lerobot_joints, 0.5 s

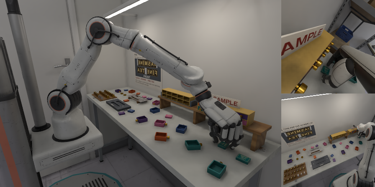R joints 41 30 94 -54 38 68, 546 -508 22, 7 0 -100, 11 -99 1, 23, tips 21 36 176, 22 99 178, 9 62 105, -14 57 93, -30 55 84. Torso joints 339. Base. Camera -42 -792 405, 53 80 -28, 82 -57 -4
{"j1.pos": 41.0, "j2.pos": 29.7, "j3.pos": 94.2, "j4.pos": -54.1, "j5.pos": 37.5, "j6.pos": 67.6, "grip.pos": 17, "thumb_x.pos": 21.5, "thumb_y.pos": 36.1, "thumb_z.pos": 176.3, "index_x.pos": 22.0, "index_y.pos": 98.5, "index_z.pos": 177.6, "middle_x.pos": 9.1, "middle_y.pos": 61.8, "middle_z.pos": 104.9, "ring_x.pos": -13.8, "ring_y.pos": 57.1, "ring_z.pos": 93.1, "little_x.pos": -30.1, "little_y.pos": 55.4, "little_z.pos": 83.9, "t1.pos": 339.1, "forward.pos": 0.0, "left.pos": 0.0, "turn_left.pos": 0.0}

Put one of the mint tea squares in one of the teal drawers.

{"j1.pos": 41.0, "j2.pos": 30.2, "j3.pos": 94.3, "j4.pos": -54.7, "j5.pos": 37.2, "j6.pos": 68.5, "grip.pos": 11, "thumb_x.pos": 21.4, "thumb_y.pos": 42.7, "thumb_z.pos": 175.3, "index_x.pos": 21.9, "index_y.pos": 92.5, "index_z.pos": 176.5, "middle_x.pos": 9.2, "middle_y.pos": 61.7, "middle_z.pos": 98.9, "ring_x.pos": -14.1, "ring_y.pos": 57.1, "ring_z.pos": 89.4, "little_x.pos": -29.2, "little_y.pos": 56.7, "little_z.pos": 79.6, "t1.pos": 339.0, "forward.pos": 0.0, "left.pos": 0.0, "turn_left.pos": 0.0}
